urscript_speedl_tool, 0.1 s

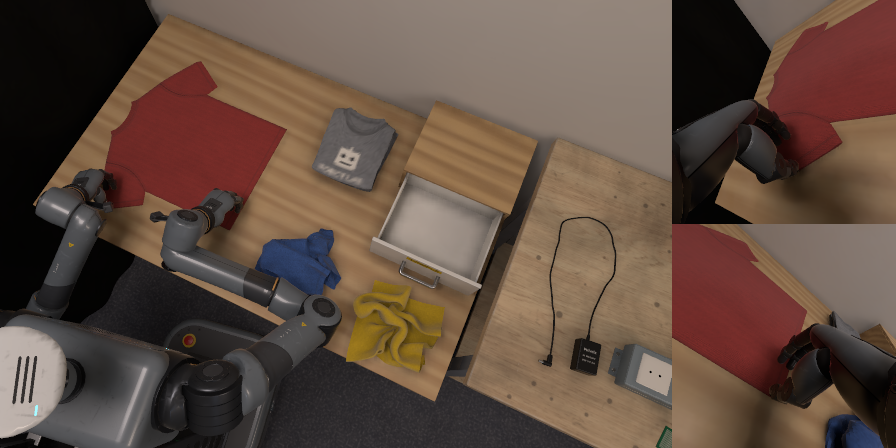R -299 1154 397, 0 100 0, 43 0 90, 34, tips 17 22 123, 26 72 125, 6 72 125, -15 73 121. L -600 1155 450, 0 100 -1, 12 -1 -99, 34, tips 17 -21 124, 26 -71 125, 6 -72 124, -15 -72 121. Base. Camera 1196, 0 95 30, 100 0 0

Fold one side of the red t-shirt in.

speedl(in_tool([-0.001, 0.000, 0.039, 0.00, 0.00, 0.00]), a=5) # right
rq_move(166) # right
set_thumb([0.000, 0.000, 0.000]) # right
set_index([0.000, 0.000, 0.000]) # right
set_middle([0.000, 0.000, 0.000]) # right
set_ring([0.000, 0.000, 0.000]) # right
speedl(in_tool([0.000, -0.001, 0.049, 0.00, 0.00, 0.00]), a=5) # left
rq_move(165) # left
set_thumb([0.000, 0.000, 0.000]) # left
set_index([0.000, 0.000, 0.000]) # left
set_middle([0.000, 0.000, 0.000]) # left
set_ring([0.000, 0.000, 0.000]) # left
set_base([0.000, 0.000, 0.00])
